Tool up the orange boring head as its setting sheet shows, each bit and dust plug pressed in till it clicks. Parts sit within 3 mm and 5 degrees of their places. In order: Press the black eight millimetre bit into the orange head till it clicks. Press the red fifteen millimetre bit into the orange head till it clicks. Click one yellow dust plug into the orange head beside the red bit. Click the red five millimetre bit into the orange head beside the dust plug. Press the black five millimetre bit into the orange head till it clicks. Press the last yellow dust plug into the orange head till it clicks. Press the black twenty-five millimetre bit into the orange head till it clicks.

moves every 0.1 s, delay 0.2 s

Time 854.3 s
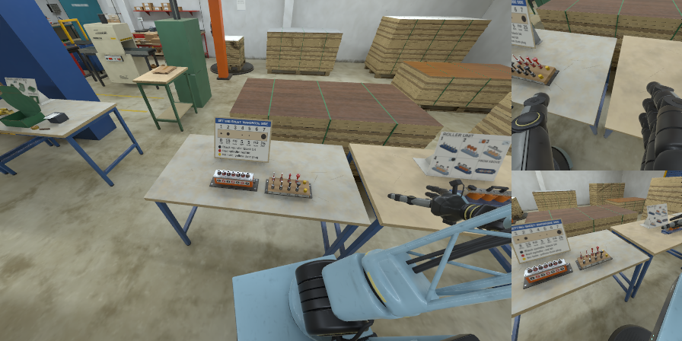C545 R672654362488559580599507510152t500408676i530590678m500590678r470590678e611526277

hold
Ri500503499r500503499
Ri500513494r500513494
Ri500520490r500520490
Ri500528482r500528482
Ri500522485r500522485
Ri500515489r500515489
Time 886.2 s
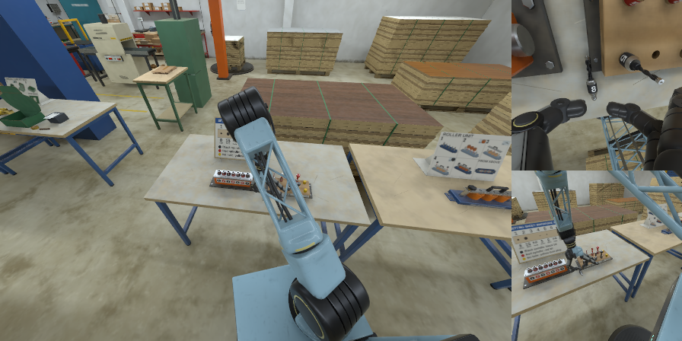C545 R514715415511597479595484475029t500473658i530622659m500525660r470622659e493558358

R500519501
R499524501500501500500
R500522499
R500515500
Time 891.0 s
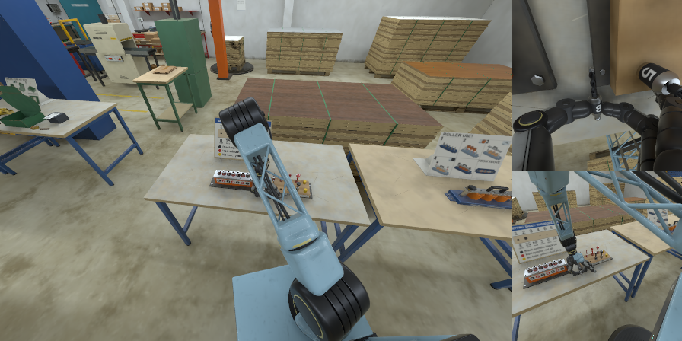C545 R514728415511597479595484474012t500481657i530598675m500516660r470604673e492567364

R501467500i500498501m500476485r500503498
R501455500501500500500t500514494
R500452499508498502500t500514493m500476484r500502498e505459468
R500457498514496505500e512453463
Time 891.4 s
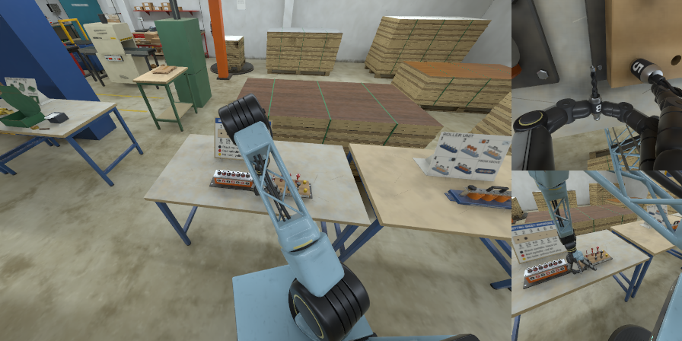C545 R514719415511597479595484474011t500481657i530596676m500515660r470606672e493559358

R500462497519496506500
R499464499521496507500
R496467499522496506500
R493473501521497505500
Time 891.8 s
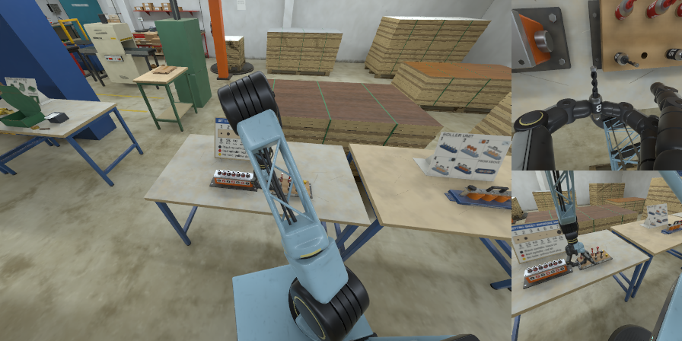C545 R514701415503600504597498477011t500481657i530595676m500516660r470602674e500540343

R491479502519499505500
R489483504518499504500
R488486504517500504500
R486489504516501503500
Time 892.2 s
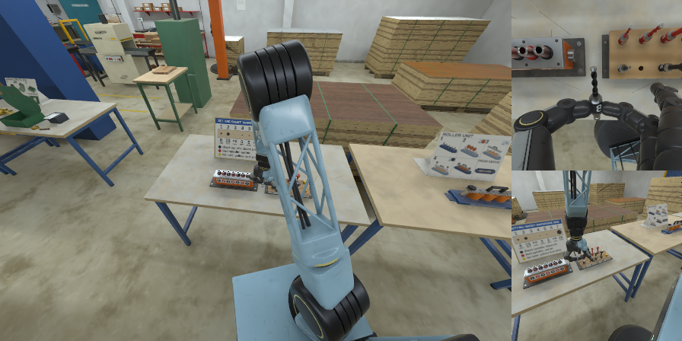C545 R511692416497596528598509480011t500481657i530595676m500516660r470602674e514528333

R486492506516501503500e533495505
R484494507517501503500e524500507
R480496508519503503500e505505510
R475498509522504503500e486512514
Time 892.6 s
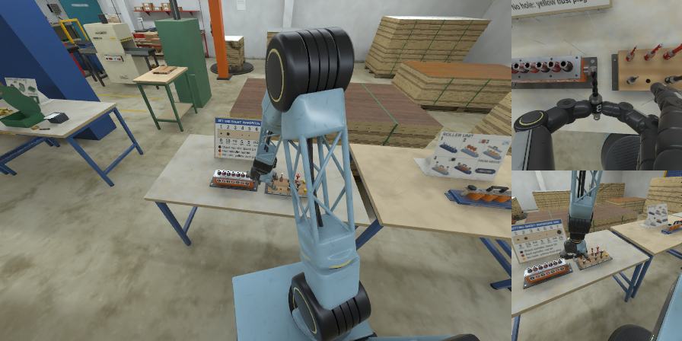C545 R506688419494587549597516483011t500481657i530595676m500516660r470602674e525525334

R470501511524506502500
R469503512525509501500
R468504513525512500500
R466504514524515499500
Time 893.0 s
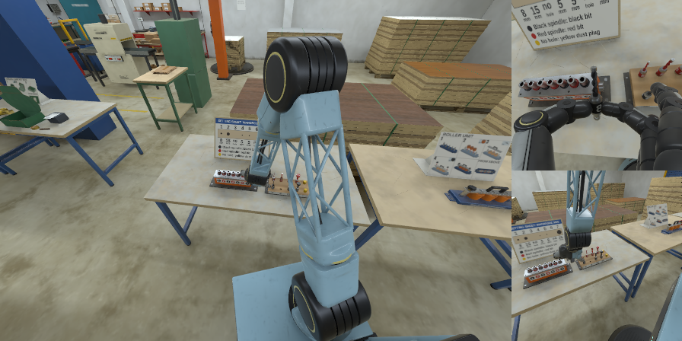C545 R496686424496568573595524482011t500481657i530595676m500516660r470602674e515532340

R465504515523518498500t500513494i500499500m500475483
R464504515520520497500
R463504515517522495500
R462503516513524494500
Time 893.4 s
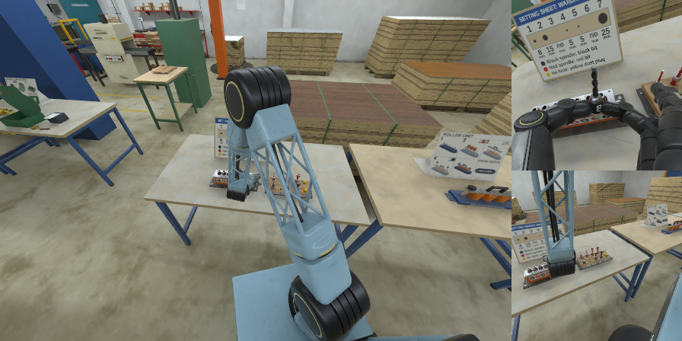C545 R481686431518540590590530469011t500481657i530594676m500516660r470602674e491548347

R462503517510525494500
R463503517507525494500
R465503516503523494500
R467502516501521495500
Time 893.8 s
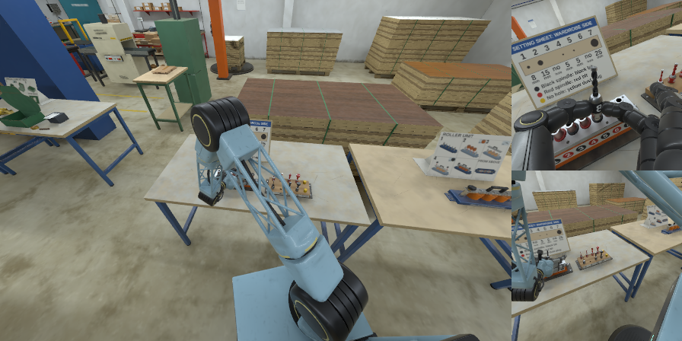C545 R469686436546525585580530448011t500482657i530594676m500516660r470602674e473566349

R470501516499519495500
R472501515498517495500
R473500515497515496500
R474500514497514496500
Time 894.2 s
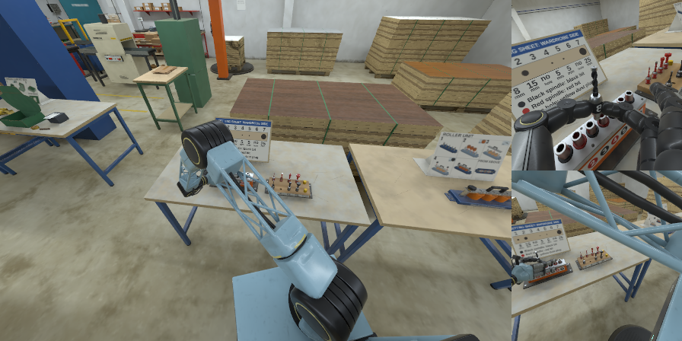C545 R457687442571521567563524426011t500482657i530594676m500516660r470602674e464584353

R476500514496512496500
R476502514496510496500
R481504511497508497500
R489510507
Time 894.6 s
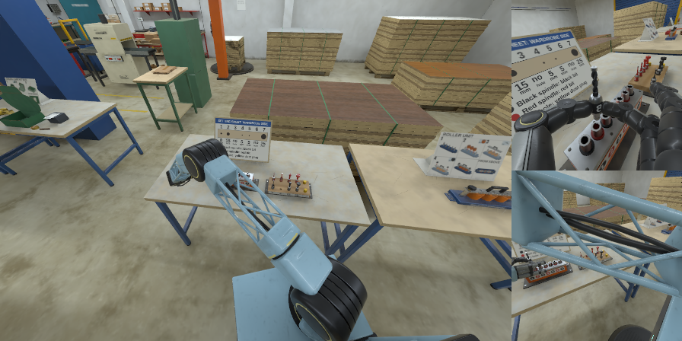C545 R445687448585520549547515413011t500481657i530594676m500516660r470602674e458603357

R496510503500501499500
R500505501
R500501500
hold
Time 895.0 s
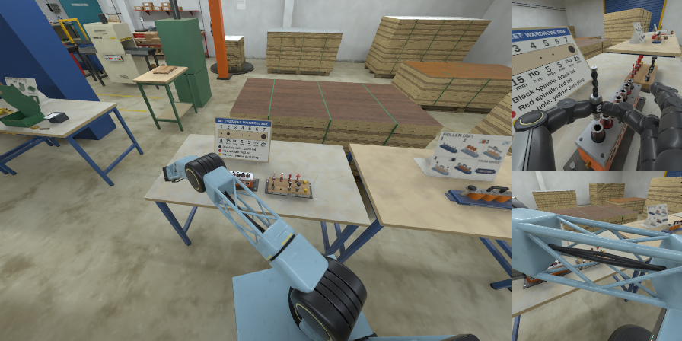C545 R442690450587519545543512411011t500481657i530594676m500516660r470602674e456613357

Rt500512494m500474482
R500500500
R499505500
R498511499
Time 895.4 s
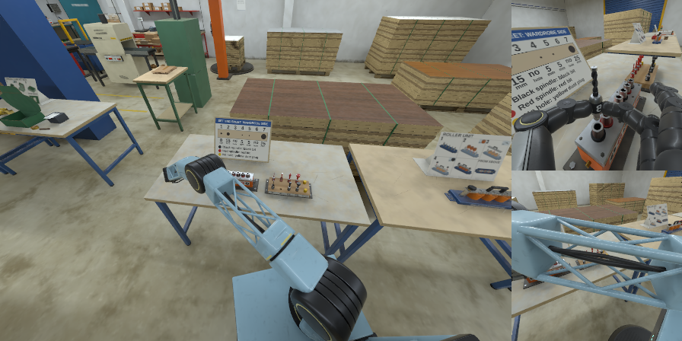C545 R442691450587519545544513411011t500481657i530594676m500516660r470602674e456613357

R498511499
R499507500
R501504500
R501505500
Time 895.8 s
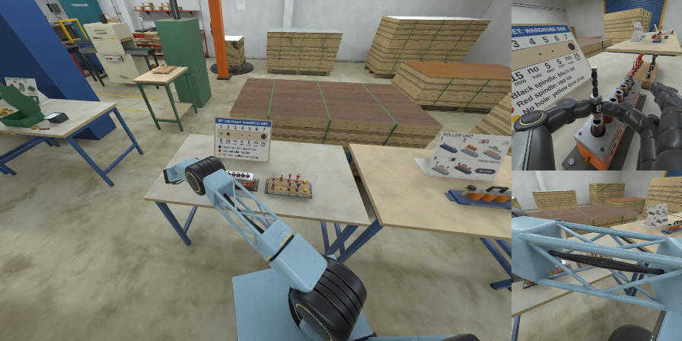C545 R441694449587519545544513411011t500481657i530594676m500516660r470602674e456617357

R500505500
R501506500
R501504501
hold
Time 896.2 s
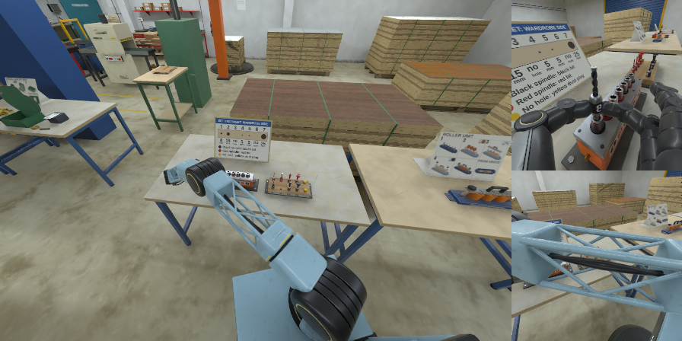C545 R441696449587519545544513411011t500481657i530594676m500516660r470602674e455618358

hold
hold
hold
R501504501
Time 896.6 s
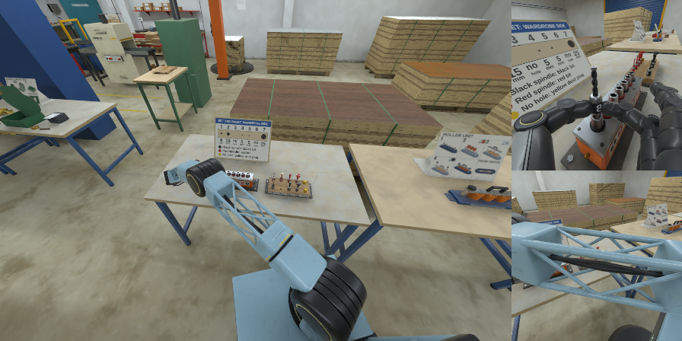C545 R441697449587519545544513411011t500481657i530594676m500516660r470602674e455619358

R501509500
R501512500
R501513501
R501514501
R501512501t500514493m500476485
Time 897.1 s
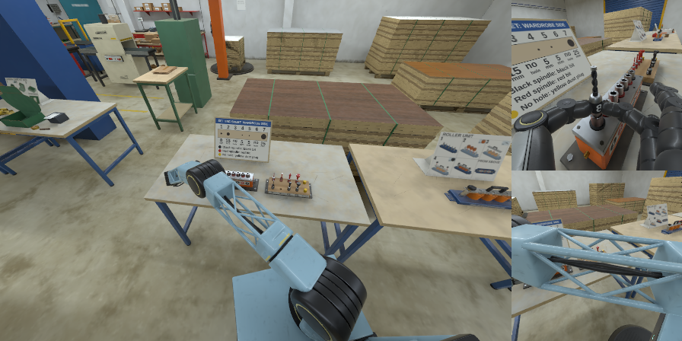C545 R441699450587519545544513411011t500481657i530594676m500515660r470602674e455621358

hold
R501512500
hold
hold
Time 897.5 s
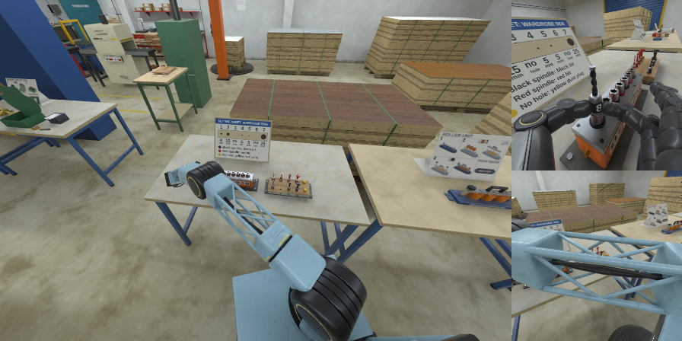C545 R441700450587519545544513411011t500481657i530594676m500516660r470602674e455622358

R502505501t500507496m500487493r500503498
R502499501t500499500m500499500r500501500
R502498500m500501500
Rt500499500
Rt500499500
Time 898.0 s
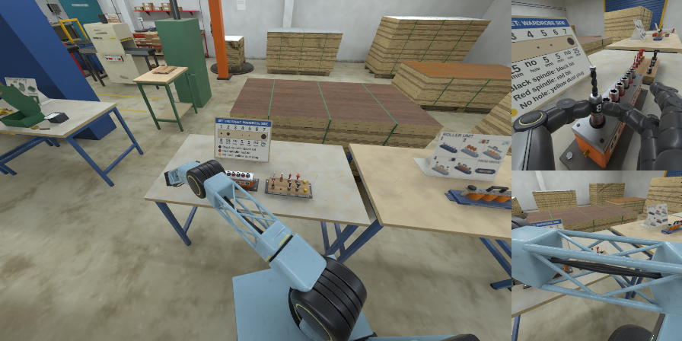C545 R441699449587520545544512411014t500480657i530594676m500517661r470601674e455620358

Rt500499500i500502499m500501500
Rt500495501i500507497m500506500r500505497
Rt500491501i500518490m500510500r500513491
R501497501t500490501i500518490r500515489
R500491500t500495501i500516490m500504500r500510493
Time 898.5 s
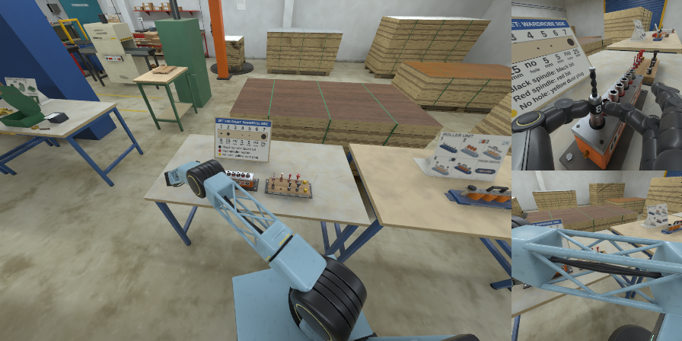C545 R442699449587519545544513411023t500476657i530601673m500522660r470606671e455620358

R500480500t500500501i500512492r500511491
R500466500t500502500i500510492r500509493
R500454500i500508493
R500449500m500499500
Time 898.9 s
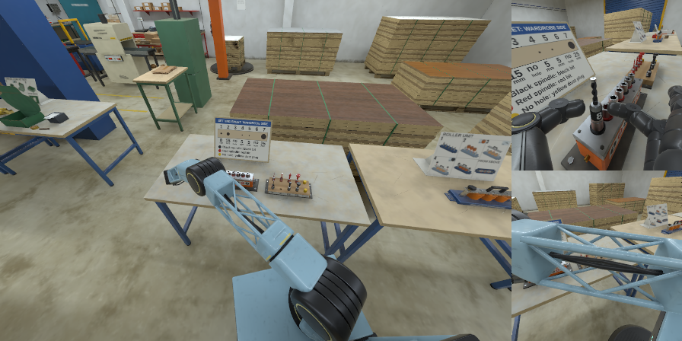C545 R442689449587519546544513411031t500472658i530620661m500526660r470621660e456614357

R500454500i500503497
R500466500i500502499r500501499
R501480500i500501500r500501499
hold
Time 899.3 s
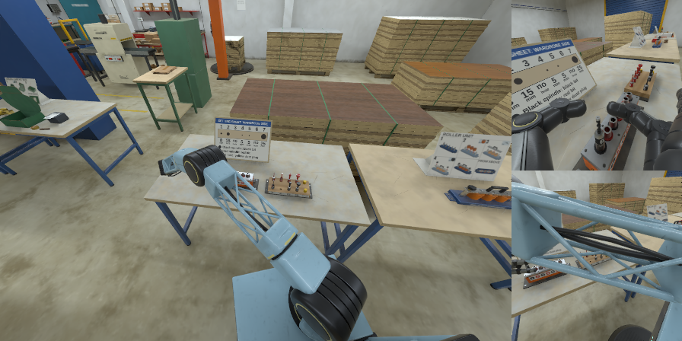C545 R441673450587520546544513411030t500472658i530624657m500525660r470624658e459600356

hold
R500500500
hold
hold
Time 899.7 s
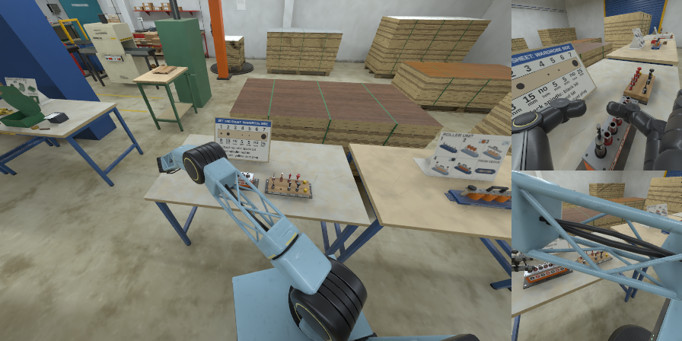C545 R442671449587519545544513411030t500472658i530625657m500525660r470625657e459599356

Rt500494507m500506506
Rt500477518m500525517
Rt500453521m500549519
Rt500445513m500555512
Rt500456503m500537503
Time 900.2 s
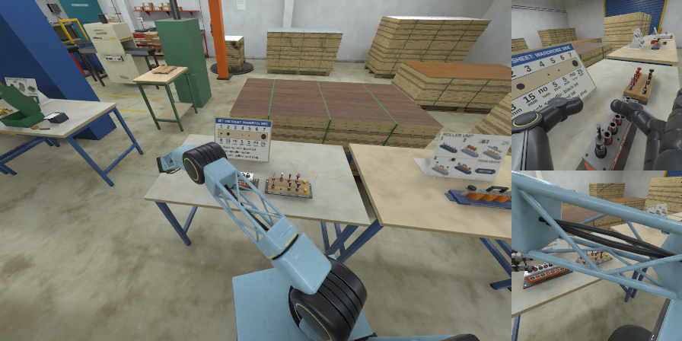C545 R442671449587519545544513411072t500453674i530625657m500548677r470625657e459599356

Rt500475497m500522497
Rt500489497
hold
Rt500499499m500500499
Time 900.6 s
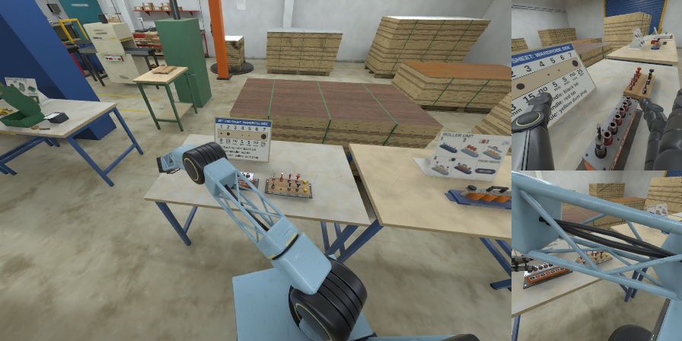C545 R442671449587519545544513411152t500410677i530625657m500589679r470625657e459599356

R504500500499498500500t500504499m500495500
R509501499498495500500t500507499m500492500
R518501498497490499500t500509499m500490500e510466495
R525502497496486499500t500510499m500490499
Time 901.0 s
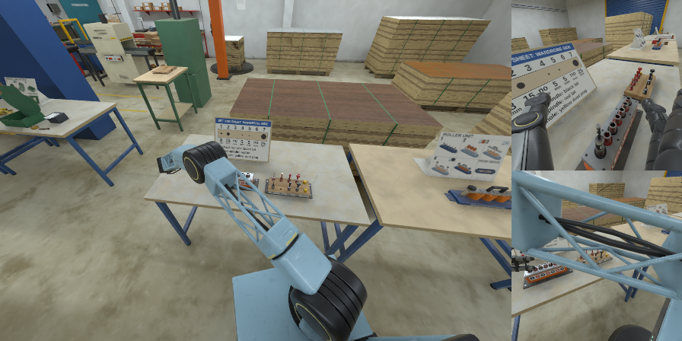C545 R443672449586520548546512412149t500413676i530625657m500585678r470625657e460596356

R531502496495483498500t500510500m500489500
R535502495494482498500t500508500m500489500
R536503495493481498500t500507500m500489500
R536502496493481499500t500506500m500489500
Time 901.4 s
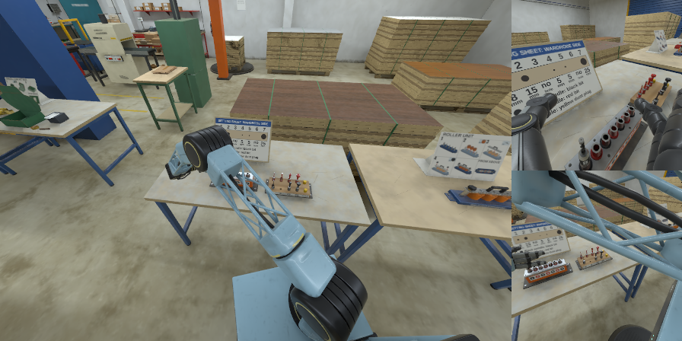C545 R454673449573520565565505424125t500424676i530625657m500572678r470625657e467577353

R536502496493481499500t500506500m500489500
R537502497493482498500t500507500m500489500
R536503496493481498500t500508500m500488500
R536503497494481498500t500509500m500488500
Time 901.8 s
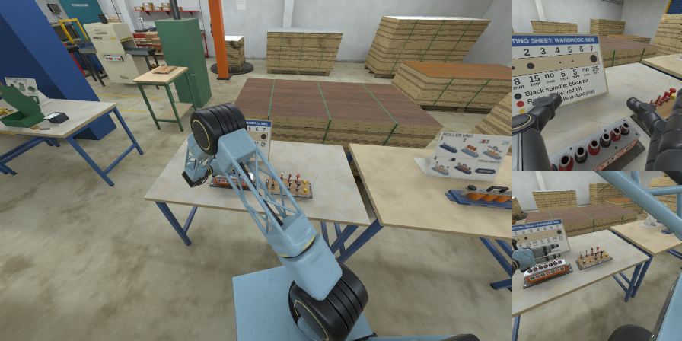C545 R469674448554525580583496445105t500430676i530625657m500559678r470625657e479560350

R537502497494481498500t500509500m500488500
R537502497493481498500t500509500m500488500
R537503497493481498500t500509500m500488500
R537503497493481498500t500509500m500488500
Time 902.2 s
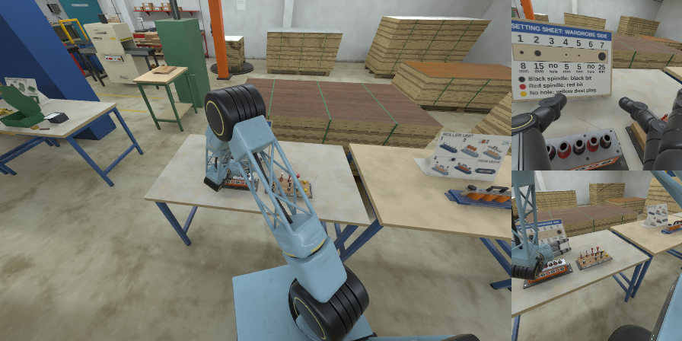C545 R483675446532531590595490470082t500439676i530625657m500545678r470625657e492549348

R536503498494481498500t500509500m500488500
R536502498494481498500t500509500m500488500
R536502499494481499500t500511500m500489500
R535501500494482499500t500512500m500495500
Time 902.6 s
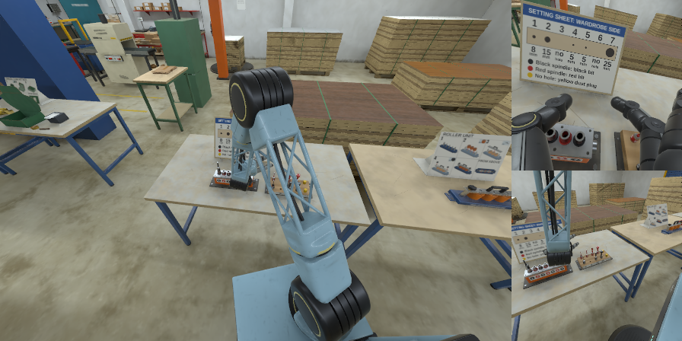C545 R498677445506539592599485500056t500450676i530625657m500529678r470625657e507541349

R533501500494482499500t500512500m500495500
R532501500495482498500t500512500
R532502500495482498500t500512499m500498500
R532502500495483499500t500513499
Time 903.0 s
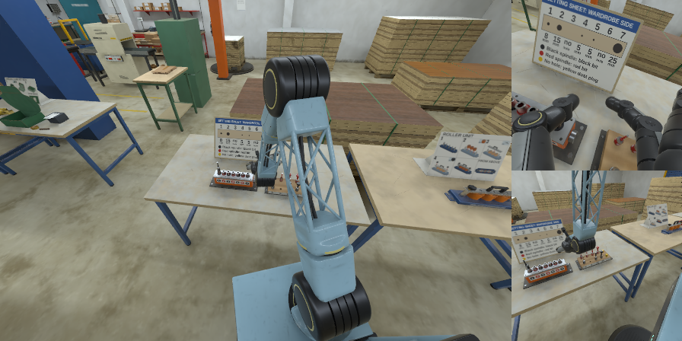C545 R509678444488546588596483522039t500462677i530625657m500524678r470625657e526536350

R531501501495483499500t500504498m500494498r500499501
R530500501495483499500t500501500m500500499r500499500e545497498
R529500502495484499500t500502500m500501500r500500499
R529501502495484499500t500504501r500501499
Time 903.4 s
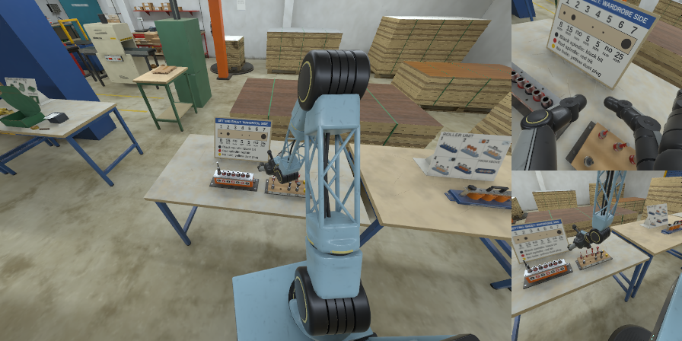C545 R521679443469552580588483545027t500470675i530625657m500520677r470624657e544534349

R528501502496485499500
R528501502496485499500t500505499i500499501m500491498r500499501
R527500502496485499500t500501500i500500499m500500501r500499501
R527500503495485498500t500501500m500501501e524505501
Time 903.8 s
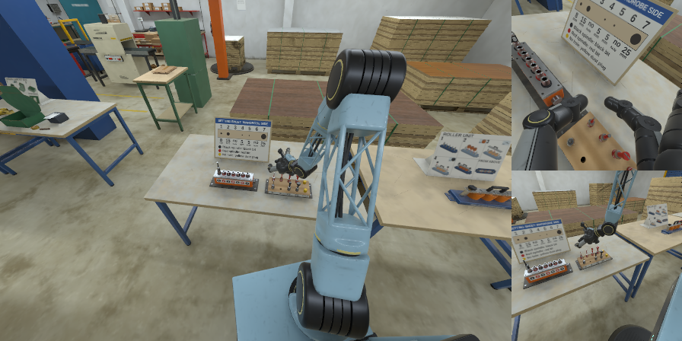C545 R532680443455558568576485563025t500474676i530624657m500522678r470625656e559535349

R528501503495485498500i500501499e510507506
R529502503495483499500i500505496m500502500e501510512
R532503502495481499500i500505496e505514515
R535506501494480498500i500503497
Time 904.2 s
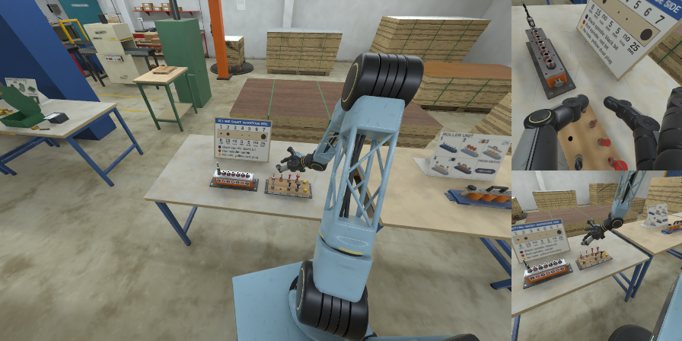C545 R545681443442564551558488581024t500475676i530624658m500522678r470624657e566537350

R535511501494481498500
R528523501495484498500
R519535501496489499500i500503498
R510536500498494499500
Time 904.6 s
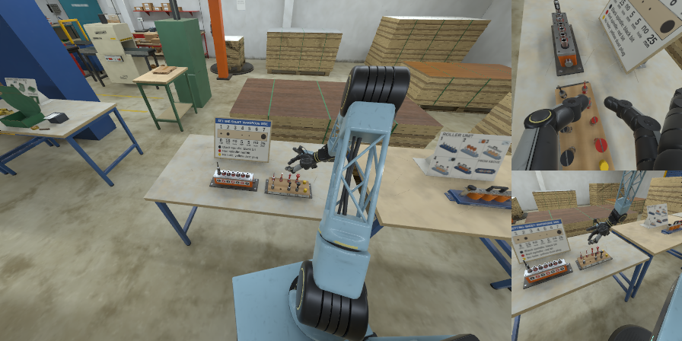C545 R556686442435568532538493592024t500475676i530622659m500523678r470624657e570546358

R504527501i500502498
R500513500
R499505500500500500500
hold
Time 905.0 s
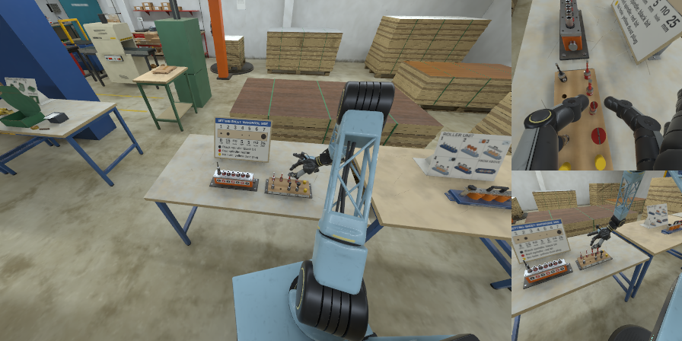C545 R559697442433569527533495594024t500475676i530625657m500523678r470624657e573555365

hold
hold
R500505499
R499511498t500502500m500498500
R499515498t500505500m500495500e507509505
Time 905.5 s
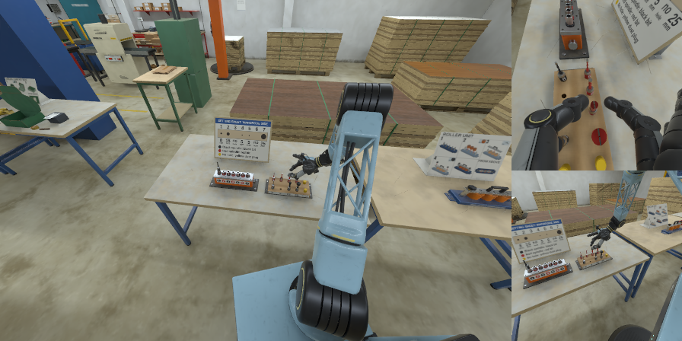C545 R559698442433569527533495594024t500475676i530625657m500523678r470624657e573555366

R500514499
R501509500t500505500m500495500
Rt500505500m500495500
Rt500505500m500495500
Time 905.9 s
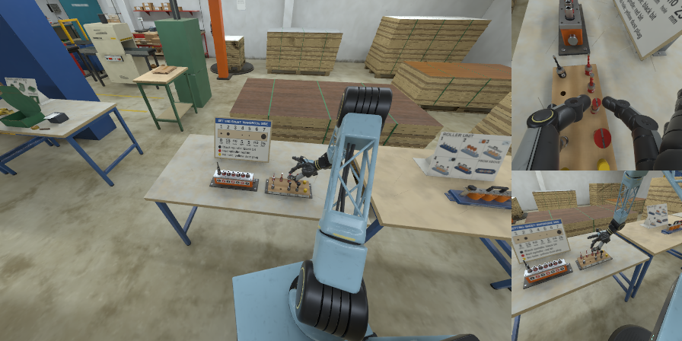C545 R558703442433569527533495594015t500479676i530625657m500518678r470624657e575558368

Rt500501500m500498500
Rt500508496i500497503m500486494r500497502
Rt500517492i500493506m500473486r500493506
Rt500524488i500493506m500464479r500492506
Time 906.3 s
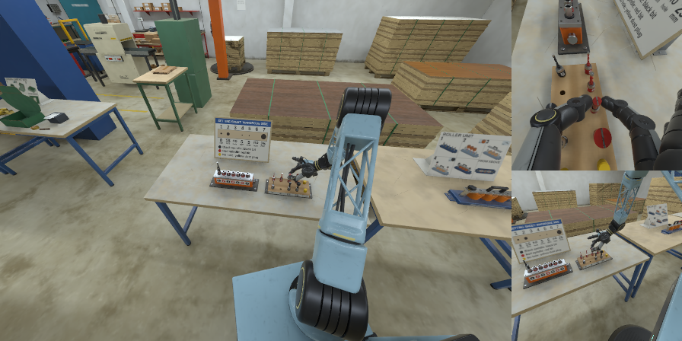C545 R559704442433569527533495594011t500481676i530625657m500516678r470624658e575559368

Ri500492506m500465480r500492506
Ri500492506m500465481r500492506
Ri500492506r500492505
Ri500492505r500492505
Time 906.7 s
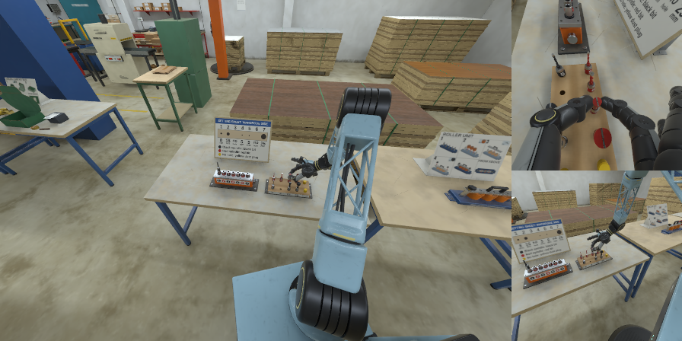C545 R559704442433569527533495594008t500483675i530615665m500514677r470614665e575559368

R500496499i500492505r500492505
R500489500i500492505r500492505
R500476500i500492505r500493504
R499462500t500522490i500493504r500492504
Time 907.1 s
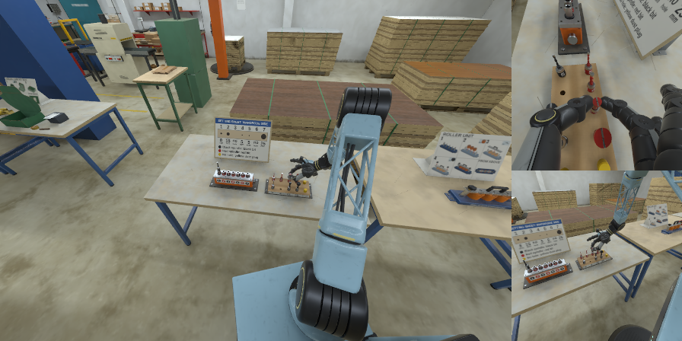C545 R559701441433569527533495594008t500483675i530605672m500514677r470604671e574557367

R494451500r500493504
R486448500
R473455501500501500500i500498501r500496502e480470476
R459467503e479476480
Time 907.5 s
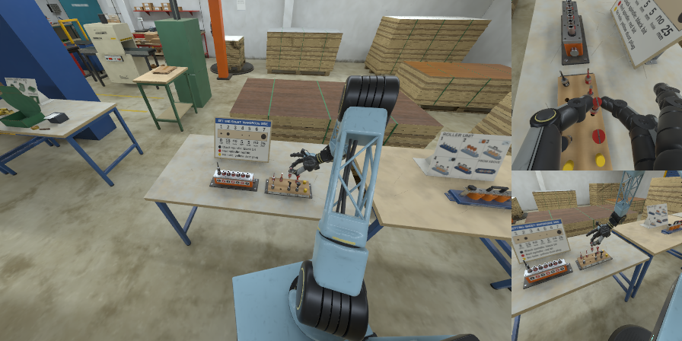C545 R556685442434569528533495594008t500483675i530599675m500514677r470597675e569546359

R448480503
R444491503499501500500
R443496503
R443498503500502501500
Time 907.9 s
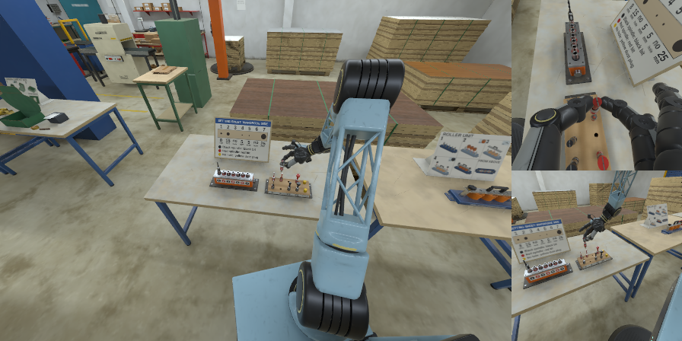C545 R537675443434570528535495594008t500483675i530598675m500514677r470594676e559538353

R443499503
R442499502501502500500e480496497
R443498503e480496497
R443497503500502500500e479497498
